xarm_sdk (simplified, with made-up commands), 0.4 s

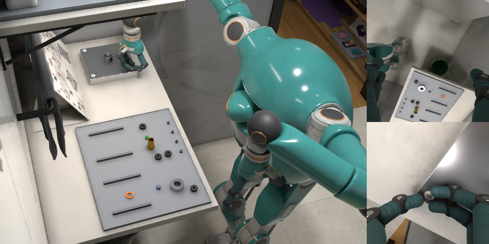R 323 -498 37, -1 0 -100, 54 -84 0, 7, tips 0 -14 130, 12 12 131, -12 8 130. L 339 320 319, -1 0 -100, 96 26 -1, 126, tips 0 75 145, 12 -74 147, -12 -74 147. Base. Camera 849 885 1350, -33 -59 -74, -90 42 6
right.set_servo_cartesian([323.3, -498.1, 36.6, -179.8, 0.2, 32.6])
right.set_gripper_position(48)
right.move_thumb(0.0, -14.3, 129.5)
right.move_index(11.5, 12.0, 130.7)
right.move_middle(-11.5, 7.9, 129.8)
left.set_servo_cartesian([339.3, 319.7, 319.4, -179.4, -0.4, 105.3])
left.set_gripper_position(850)
left.move_thumb(0.0, 75.1, 145.4)
left.move_index(11.5, -74.0, 146.6)
left.move_middle(-11.5, -74.0, 146.6)
base.move(0.0, 0.0, 0.0)

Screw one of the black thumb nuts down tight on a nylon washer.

right.set_servo_cartesian([333.1, -459.4, 65.9, -179.9, 0.2, 32.7])
right.set_gripper_position(157)
right.move_thumb(0.0, -21.3, 129.5)
right.move_index(11.5, 19.4, 130.7)
right.move_middle(-11.5, 19.0, 130.3)
left.set_servo_cartesian([339.2, 319.8, 319.4, -179.4, -0.4, 105.3])
base.move(-0.2, -0.2, 0.0)
